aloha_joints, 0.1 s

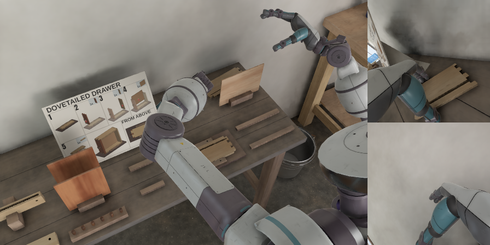R joints 50 38 2 116 80 -35 53, 741 -237 471, 29 96 2, 91 -28 32, 119, tips 21 -14 152, 30 130 154, 6 130 155. L joints 114 14 -115 66 62 -80 118, 910 89 19, 1 1 -100, -56 -83 -1, 102, tips 21 3 154, 30 -119 155, 6 -120 154. Torso joints 450. Base. Camera -43 493 1266, 56 -26 -79, -46 -89 -3
[1.985, 0.238, -2.013, 1.144, 1.087, -1.397, 2.061, 0.86, 0.021, 0.003, 0.154, 0.030, -0.119, 0.155, 0.006, -0.120, 0.154, 0.873, 0.662, 0.028, 2.018, 1.404, -0.618, 0.930, 1.00, 0.021, -0.014, 0.152, 0.030, 0.130, 0.154, 0.006, 0.130, 0.155, 0.450, 0.000, 0.000, 0.000]

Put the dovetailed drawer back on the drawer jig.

[1.984, 0.237, -2.013, 1.143, 1.087, -1.397, 2.061, 0.71, 0.022, -0.013, 0.155, 0.030, -0.110, 0.156, 0.006, -0.114, 0.154, 0.873, 0.662, 0.028, 2.017, 1.404, -0.618, 0.930, 1.00, 0.021, -0.014, 0.152, 0.030, 0.130, 0.154, 0.006, 0.130, 0.155, 0.450, 0.000, 0.000, 0.000]
